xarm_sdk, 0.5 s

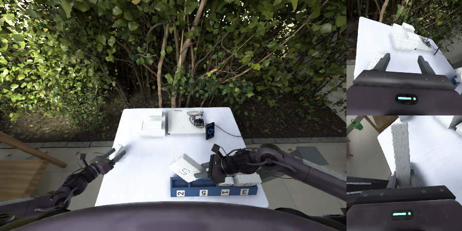R 284 -113 201, 3 69 -73, 89 -35 -30, 31. L 396 292 161, 80 -48 -36, -33 -85 41, 77. Base. Camera 129 0 805, 62 0 -78, 0 -100 0
right.set_servo_cartesian([284.1, -112.7, 201.4, -157.4, -38.2, 53.8])
right.set_gripper_position(238)
left.set_servo_cartesian([396.2, 291.8, 161.1, 131.4, -57.2, 22.7])
left.set_gripper_position(598)
base.move(0.0, 0.0, 0.0)

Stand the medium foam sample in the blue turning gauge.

right.set_servo_cartesian([269.6, -187.1, 168.7, -177.5, -20.6, 85.1])
right.set_gripper_position(191)
left.set_servo_cartesian([374.8, 352.3, 123.3, 170.3, -61.1, -7.3])
base.move(-0.2, 0.1, 0.0)
